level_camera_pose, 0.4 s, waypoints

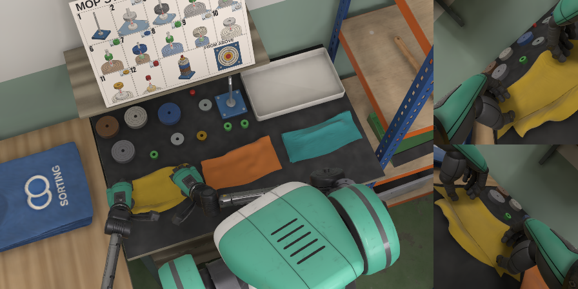R -178 1687 615, -15 97 20, -58 -25 77, 26, tips 15 26 124, 21 68 125, 4 67 125, -12 68 121, -28 70 109. L -338 1686 584, -3 97 24, 14 24 -96, 26, tips 15 -26 124, 21 -67 125, 4 -67 125, -13 -68 122, -28 -70 109. Base. Camera 1709, -4 91 41, 100 4 0
R455922404485597520442475577026t500500500i500500500m500500500r500500500l500500500 L415922396497597524514524404026t500500500i500500500m500500500r500500500l500500500 B500500500

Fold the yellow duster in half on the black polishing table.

R455922404485597520442475577027t499500501i500501501 Lm500501500
